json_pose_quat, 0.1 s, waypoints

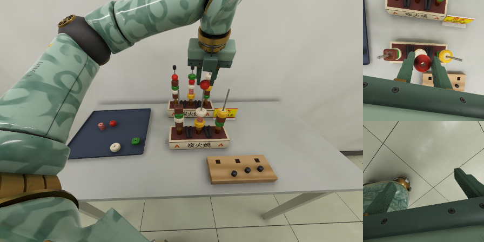R 369 -434 597, 0 0 -100, 0 -100 0, 110. L 552 164 1111, 36 15 -92, 38 -93 -1, 32. Base. Head 30 42. Camera 183 42 1278, 64 37 -67, 50 -87 0
{"right": {"position": [0.369, -0.434, 0.597], "rotation": [0.000, 1.000, 0.001, 0.000], "gripper": 0.110}, "left": {"position": [0.552, 0.164, 1.111], "rotation": [0.041, -0.962, -0.189, -0.193], "gripper": 0.032}, "base": [0.000, 0.000, 0.000], "head": [0.521, 0.732]}

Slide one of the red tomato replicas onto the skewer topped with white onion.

{"right": {"position": [0.368, -0.434, 0.598]}, "left": {"position": [0.558, 0.166, 1.107], "rotation": [0.042, -0.961, -0.190, -0.195], "gripper": 0.028}, "base": [0.000, 0.000, -0.001], "head": [0.518, 0.733]}
